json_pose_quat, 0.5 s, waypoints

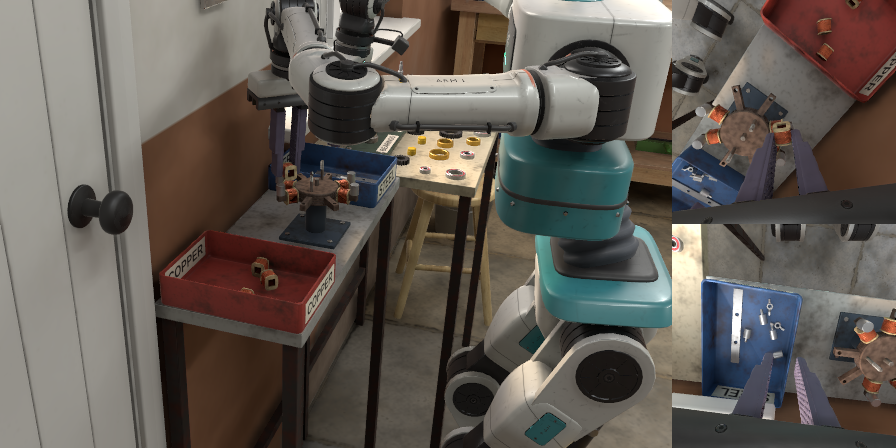R 433 -147 131, 12 -1 -99, 14 99 1, 30. L 488 43 138, 7 -7 -100, 78 62 1, 21. Base. Camera 211 1196 619, 14 -88 -44, -98 -18 4
{"right": {"position": [0.433, -0.147, 0.131], "rotation": [0.062, 0.073, 0.995, -0.002], "gripper": 0.030}, "left": {"position": [0.488, 0.043, 0.138], "rotation": [0.045, 0.436, 0.899, -0.019], "gripper": 0.021}, "base": [0.000, 0.000, 0.000]}

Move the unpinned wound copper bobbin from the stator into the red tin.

{"right": {"position": [0.376, -0.006, 0.141], "rotation": [0.006, 0.061, 0.998, -0.001]}, "left": {"position": [0.455, 0.228, 0.098], "rotation": [0.004, 0.436, 0.900, -0.002], "gripper": 0.000}}
